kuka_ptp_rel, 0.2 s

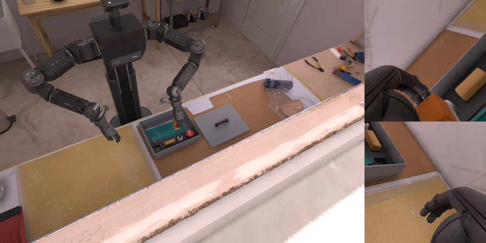R joints 94 70 -116 117 54 -39 44, 492 -261 163, 0 0 -100, 94 35 0, 54, tips 12 6 105, 20 73 106, 6 72 106, -9 33 55, -18 33 50. L joints 88 37 -111 101 41 -53 79, 572 107 146, 5 -1 -100, -99 16 -5, 33, tips 12 -16 105, 19 -61 106, 5 -61 105, -9 -36 47, -18 -35 42. Torso joints 839. Base. Camera 1177 -312 1248, -45 34 -83, 52 85 7

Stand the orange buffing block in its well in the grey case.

R: PTP_REL {A1 0.28, A2 -0.03, A3 -0.34, A4 0.02, A5 -0.03, A6 0.09, A7 0.10}
R: GRIP(54.5)
L: PTP_REL {A1 -0.91, A2 -5.12, A3 1.29, A4 -3.77, A5 0.81, A6 -2.01, A7 1.01}
L: GRIP(18.0)
